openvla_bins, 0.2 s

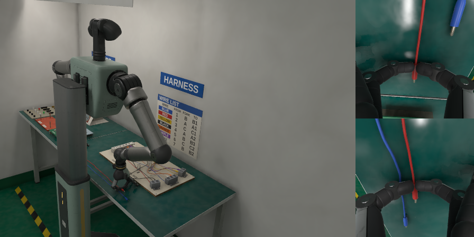R -329 417 1633, -5 93 36, 74 -21 64, 0, tips 0 -10 128, 23 95 135, 0 8 129, -23 95 136. L -762 220 2061, -7 93 36, -73 20 -65, 1, tips 0 11 128, 23 -96 135, 0 -8 129, -23 -96 135. Base. Camera 977, 9 -94 -34

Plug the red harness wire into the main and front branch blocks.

131 118 125 134 128 133 0 128 135 123 128 128 128 128 118 119 128 128 128 132 119 125 126 129 123 0 128 122 123 128 128 128 128 138 118 128 127 128 128 128 128
